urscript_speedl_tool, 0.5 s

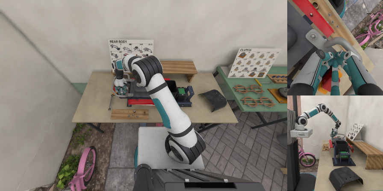R -190 709 482, 0 93 -36, -100 3 9, 4, tips 0 -13 145, 13 -4 147, 6 7 146, -5 7 146, -11 0 147. Base. Head 0 57. Camera 906, 0 84 54, 100 0 0

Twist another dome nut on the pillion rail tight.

speedl(in_tool([0.000, 0.000, 0.000, 0.00, -0.01, 1.92]), a=5)
rq_move(255)
set_thumb([0.000, 0.000, 0.000])
set_index([0.000, 0.000, 0.000])
set_middle([-0.002, 0.001, -0.001])
set_ring([0.000, 0.003, 0.000])
set_little([0.000, -0.002, 0.000])
set_base([0.000, 0.000, 0.000])
set_head([0.00, 0.00])
